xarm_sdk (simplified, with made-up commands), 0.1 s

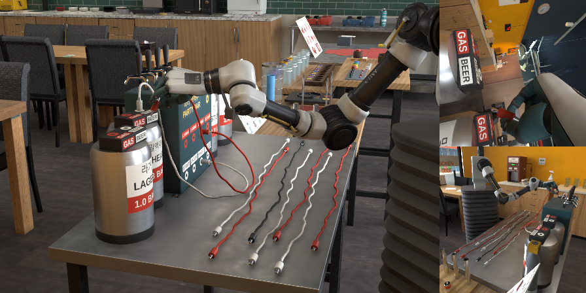R 594 -487 313, 41 -72 -56, 87 12 48, 4, tips 17 34 124, 16 60 126, 7 45 63, -10 43 56, -22 42 51. Base. Camera 1082 824 630, -43 -85 -30, -89 45 0
arm.set_servo_cartesian([593.8, -487.3, 312.8, 139.0, 42.4, 67.4])
arm.set_gripper_position(31)
arm.move_thumb(17.0, 33.9, 124.4)
arm.move_index(15.5, 59.8, 125.6)
arm.move_middle(6.5, 45.1, 62.9)
arm.move_ring(-10.5, 43.1, 56.1)
arm.move_little(-21.7, 41.7, 51.1)
base.move(0.0, 0.0, 0.0)

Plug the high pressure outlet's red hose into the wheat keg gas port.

arm.set_servo_cartesian([612.9, -532.7, 330.4, 149.3, 51.3, 67.2])
arm.set_gripper_position(0)
arm.move_thumb(16.5, 48.5, 119.4)
arm.move_index(18.0, 44.8, 120.1)
arm.move_middle(6.5, 45.4, 63.6)
arm.move_ring(-10.7, 43.4, 55.7)
arm.move_little(-21.1, 41.3, 51.6)
base.move(-0.1, -0.1, 0.0)
